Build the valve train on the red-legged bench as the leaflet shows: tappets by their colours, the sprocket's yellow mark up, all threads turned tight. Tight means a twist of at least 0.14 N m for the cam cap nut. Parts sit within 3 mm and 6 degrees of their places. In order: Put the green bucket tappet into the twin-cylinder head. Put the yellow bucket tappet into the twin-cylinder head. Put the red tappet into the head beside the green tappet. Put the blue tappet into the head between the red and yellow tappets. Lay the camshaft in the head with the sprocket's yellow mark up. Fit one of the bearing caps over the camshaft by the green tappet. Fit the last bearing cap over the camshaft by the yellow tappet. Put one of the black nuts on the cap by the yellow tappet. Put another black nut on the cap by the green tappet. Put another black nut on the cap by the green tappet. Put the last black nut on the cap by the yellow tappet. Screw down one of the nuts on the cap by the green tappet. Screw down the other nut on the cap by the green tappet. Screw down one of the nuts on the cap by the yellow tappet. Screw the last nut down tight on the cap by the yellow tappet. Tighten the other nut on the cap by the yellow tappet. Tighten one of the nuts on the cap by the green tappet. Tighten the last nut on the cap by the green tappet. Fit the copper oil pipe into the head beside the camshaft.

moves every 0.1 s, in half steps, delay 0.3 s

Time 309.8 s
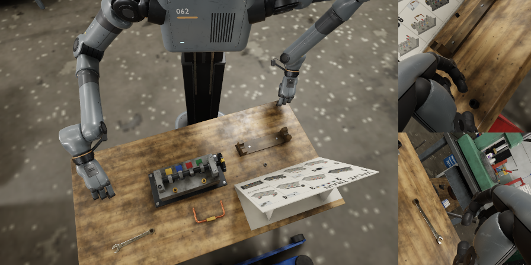C564 R419708285488591461564477427011t517527607i526566609m506544575r487540566e401664409 L604748409499600500509500600016t518477608i526433609m506456575r487460567e635615429

Lt500498500i500501500m500500499r500500499
Li500498501m500500502r500500501
hold
hold
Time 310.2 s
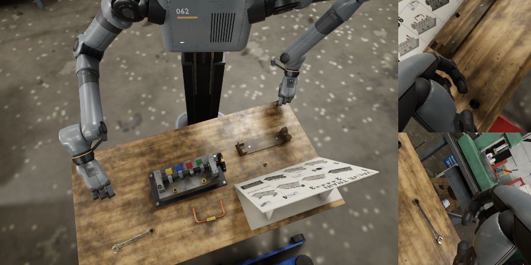C564 R419708286488591461564477427011t517527607i526566609m506544575r487540566e401664409 L604748409499600500509500600013t518476607i526435608m506456573r487460566e636615429

L500524490498508498500
L499544482498514498500
L499546486
L499532494500504500500
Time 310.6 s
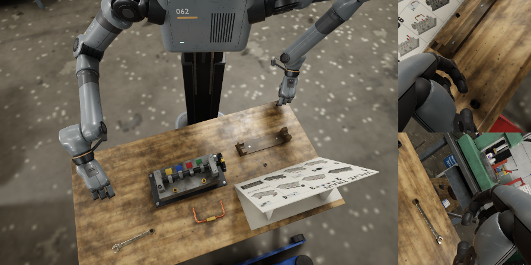C564 R419708285488591461564477427011t517527607i526566609m506544575r487540566e401664409 L605748409500600500510500600012t518474607i526434609m506456575r487460567e635616430

L498516498
L500504500
hold
Lt500498500i500503500
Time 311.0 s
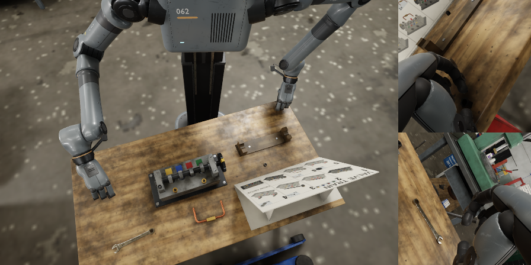C564 R419708285488591461564477427011t517527607i526566609m506544575r487540566e401664409 L604756406500600500516500599012t518474607i526433609m506456575r487460567e634623432

Lt500495500i500505500
R500500500 Li500505500
Li500505500
Li500505500
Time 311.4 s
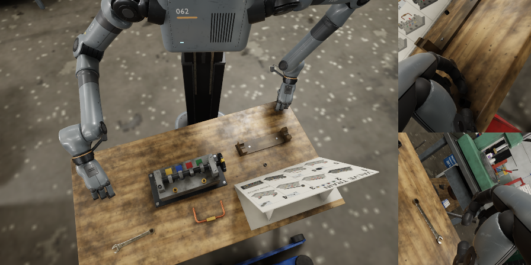C564 R419708285488591461564477427011t517527607i526566609m506544575r487540566e401664409 L604757407500600500516500599011t518473607i526435609m506456575r487460567e634623432

Li499505500
Lt499498500i499505500
Lt500502500i500501499
Lt500499499i500502498m500500499r500500499
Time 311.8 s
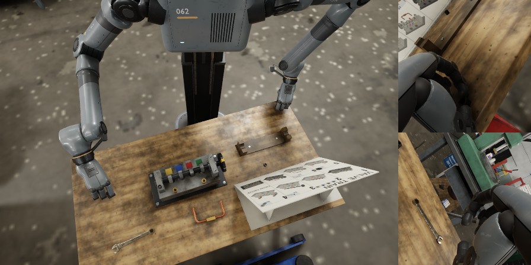C564 R419708285488591461564477427011t517527607i526566609m506544575r487540566e401664409 L604757407500600500516500599004t518469607i525440609m506456575r487460567e634623432

Lt501496498i500503497m500500497r500500497
Lt501494498i500505498
L500494500m500500497r500500497
L500486500t501494499i500506498m500500497r500500497
